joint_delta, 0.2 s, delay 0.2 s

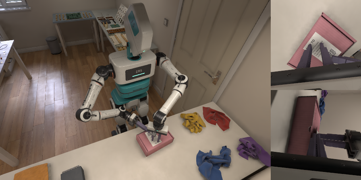R joints 58 43 -121 122 129 65 -151, 431 -43 83, 83 51 -21, 24 1 97, 0. L joints 91 0 -107 65 -83 75 23, 510 -33 85, 3 0 -100, -67 -74 -2, 28. Torso joints 391. Base. Camera 895 -398 1054, -65 32 -69, 43 90 2

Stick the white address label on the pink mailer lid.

R501500501502498502498514 L492498494495493491500501 B500500500
